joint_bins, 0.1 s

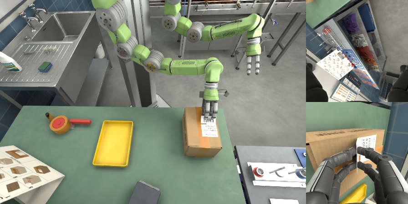R joints -32 13 42 50 -3 -109 101, 635 -37 178, 50 -42 -76, 58 -48 65, 0, tips 18 -5 146, 18 6 146, -18 6 146, -18 -5 145. L joints 27 -6 69 55 64 -110 -49, 613 334 250, 57 -24 -79, -28 84 -46, 126, tips 19 101 127, 18 -101 129, -18 -101 130, -18 100 130. Torso joints 827. Base. Camera 801 -485 897, -48 32 -82, 61 79 -5

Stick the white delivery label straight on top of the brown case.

134 134 130 122 146 121 127 0 128 128 128 128 128 128 128 128 128 128 128 128 128 128 128 128 128 128 128 254 128 128 128 128 128 128 128 128 128 128 128 128 128 128 128 128
